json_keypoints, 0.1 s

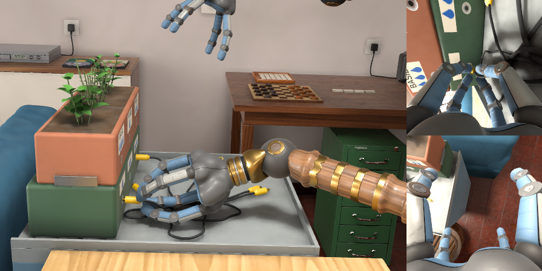R 746 -268 310, 44 21 -87, -33 -87 -37, 195, tips 0 -110 179, 109 0 179, 0 109 179, -109 0 179. L 741 300 48, 93 14 -35, -13 -74 -66, 18, tips 0 19 178, 20 0 179, 0 -19 179, -20 0 179. Camera 495 1308 510, 13 -95 -30, -99 -14 3
{"right": {"points": [693.5, -292.7, 414.6, 782.4, -174.8, 349.9, 710.3, -361.2, 269.6], "thumb": [0.0, -109.6, 178.9], "index": [109.4, 0.0, 179.0], "middle": [0.0, 109.4, 179.0], "ring": [-109.4, 0.0, 179.0]}, "left": {"points": [629.9, 283.3, 90.0, 738.6, 286.3, 35.9, 743.7, 314.4, 61.0], "thumb": [0.0, 18.7, 178.4], "index": [19.6, -0.2, 179.2], "middle": [-0.1, -18.9, 179.4], "ring": [-19.8, 0.1, 179.0]}}

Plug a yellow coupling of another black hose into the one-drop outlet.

{"right": {"points": [693.7, -292.7, 414.4, 782.6, -174.8, 349.6, 710.5, -361.2, 269.4]}, "left": {"points": [628.5, 282.7, 89.7, 738.1, 288.8, 39.0, 741.9, 310.9, 58.6], "thumb": [0.0, 14.7, 179.4], "index": [13.6, -0.2, 179.2], "middle": [-0.1, -12.9, 179.4], "ring": [-14.8, 0.1, 179.0]}}
